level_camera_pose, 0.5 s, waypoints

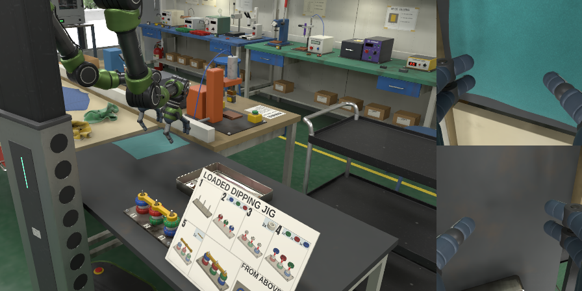R -170 705 1693, 19 97 18, 70 -26 67, 71, tips 0 -45 146, 12 44 147, -12 44 147. L -312 706 1840, 19 97 17, -69 26 -67, 70, tips 0 44 145, 12 -43 146, -12 -43 146. Base. Camera 814, 1 41 91, 100 -2 0
R458676673519597518570474567071t500500500i500500500m500500500 L422676710519597517431526433070t500500500i500500500m500500500 B500500500

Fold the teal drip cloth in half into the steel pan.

R437677692500600500575500566071 L403677730500600500425500434071
